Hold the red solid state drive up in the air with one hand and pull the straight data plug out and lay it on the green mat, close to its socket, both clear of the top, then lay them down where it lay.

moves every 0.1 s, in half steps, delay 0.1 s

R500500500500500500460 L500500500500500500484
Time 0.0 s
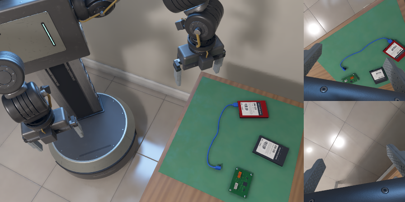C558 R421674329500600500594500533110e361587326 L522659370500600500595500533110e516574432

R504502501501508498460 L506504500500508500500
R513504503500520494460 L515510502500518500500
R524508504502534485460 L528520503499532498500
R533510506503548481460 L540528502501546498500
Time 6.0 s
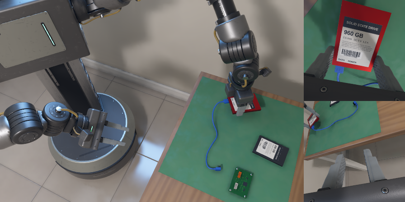C558 R467686336582558499470541414034e354648309 L557706372505600498517497402069e529598417

R526506505536524482500e497560511 L387482466496442516500
R526506503538522481500e498562515 L390482455498442517500
R526506503538522481500 L395480448498442517500
R526506505538520481500 L401480440500442516500
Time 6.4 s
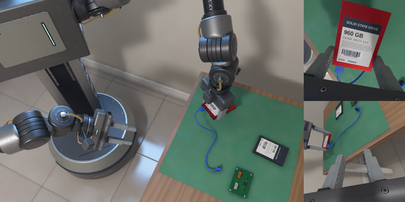C558 R472687338588548499464565433034e354659311 L535703365495600496554499416069e528596419

R527506507538520481500 L407482434501440518500
R526506505538518481500 L416482428503442518500
R526506503540518481500 L424482425503442518500
R526506503538516481500 L430480419505442517500
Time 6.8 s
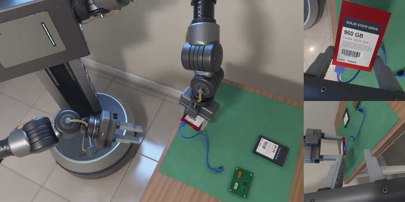C558 R478688339593537498466584457034e354672316 L518699352486599494582508444069e526596412

R526506505535514482500 L438480417505442519500
R532506504525508487500 L451480420507446519500
R537510500515506494500 L461482424507448517500
R535508499 L471486439506460513500
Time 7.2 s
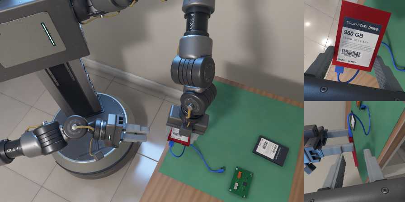C558 R484690339596527498473594480034e356683322 L506695336477597491596521480069e522597401

R527506499 L480490458505472509500
R515502500499500498500 L490494478504484505500
hold
hold
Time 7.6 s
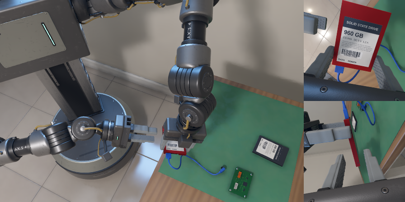C558 R489691339596527497473594481034e360683325 L503694329473596490596527498069e520599395

hold
hold
hold
hold
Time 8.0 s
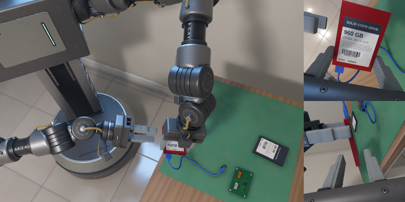C558 R489691339596527497473594481034e360684325 L503694329473596490596527498069e520599395

L501500502
hold
hold
hold
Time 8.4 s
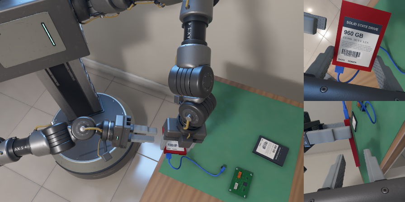C558 R489691339596527497473594481034e360684325 L503694329473596490596527498069e520600395

R518504499
R537510500
R552514502
R554516500502500499500
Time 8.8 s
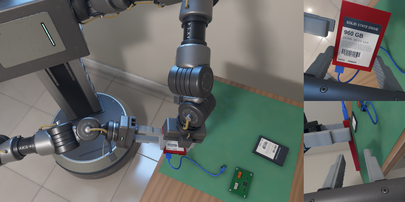C558 R492692339596527497473594481034e363683326 L503694329473596490596526498069e520600395

R548512499
R535508499
R519504501
hold
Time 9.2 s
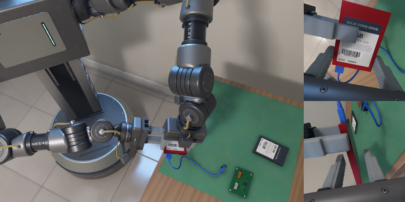C558 R502695339596527498473595481034e372682331 L503694329473596490596527498069e520600395

R500500500
R498500499500500500466
hold
hold
R500498500
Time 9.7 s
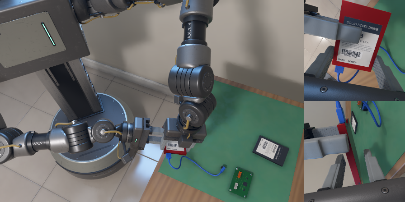C558 R502695339596527498473595481029e372682331 L503694329473596490596527498069e520600395

hold
R500500500
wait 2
L498498501500500500519
hold
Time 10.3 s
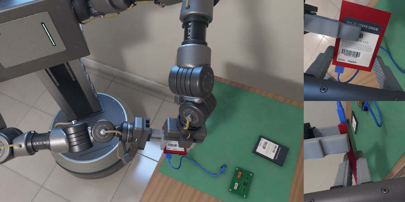C558 R503695339596526498474595481009e373682331 L503694329473596490596527498069e520600395

hold
hold
L502490501
L508474506
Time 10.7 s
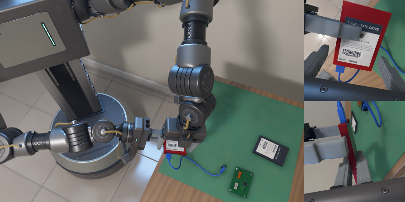C558 R503695339596527497473595481009e373682331 L503694329473596490596527498088e520600395

L508456506498500501500
L502446501494498500500
L491452490490498501460
L478470481487496499460
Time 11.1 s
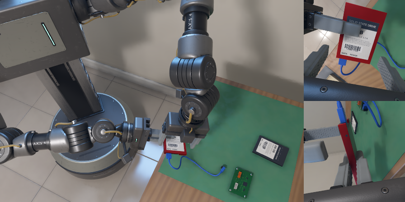C558 R503695339596527498473595481009e373682331 L504686329473596488596527498088e520596399

L478488481490496501460
L487498489494498500461
hold
hold
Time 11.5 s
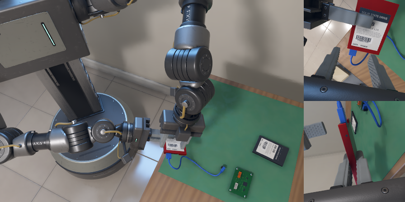C558 R503695339596527498473595481009e373682331 L501682326474595481596527498044e521595401

hold
hold
hold
L496510486
L493520475
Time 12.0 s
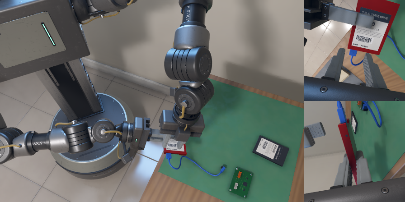C558 R503695339596527498473595481009e373682331 L501683326474595481596526498034e521595401

L488532472
L490534478
L491532488
L493524496
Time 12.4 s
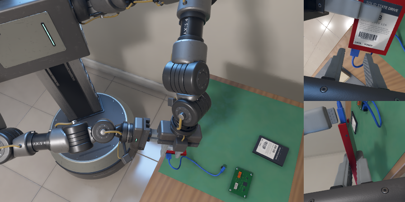C558 R503695339596527498473595482009e373682331 L499689321474595481596526498034e519598395

L495514497
L498504499
hold
L500498500500500500466
hold
